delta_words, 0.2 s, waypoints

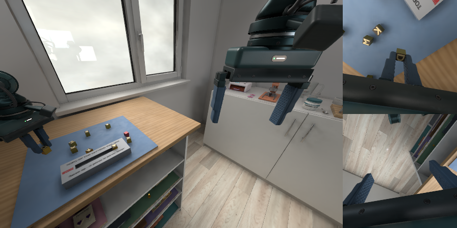R 149 115 198, 0 100 0, -100 0 6, 110. L -419 270 274, -3 100 3, -18 2 -98, 17. Base. Camera 358, 0 48 88, 100 0 0

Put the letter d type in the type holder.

R right 0 L right 60 down 1 away 9 tipaway 3 ccw 17 tipleft 1 close 9 B500500500
